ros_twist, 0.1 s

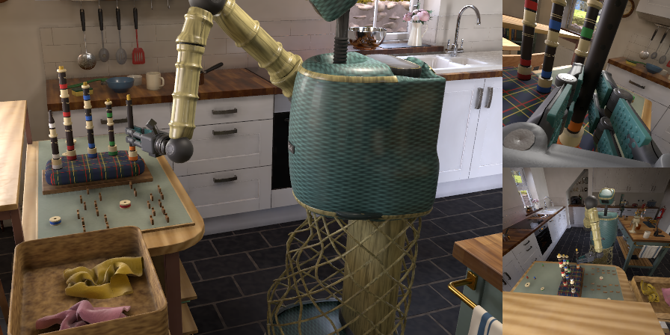R 700 -203 170, 59 -81 0, -81 -59 0, 17. Base. Camera 724 1599 741, -22 -91 -36, -97 23 1

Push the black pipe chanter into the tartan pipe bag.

twist: {linear: {x: 0.000, y: 0.000, z: 0.000}, angular: {x: 0.00, y: 0.00, z: 0.00}}
gripper: {position: 0.031}
cmd_vel: {linear: {x: 0.000, y: 0.000}, angular: {z: 0.00}}
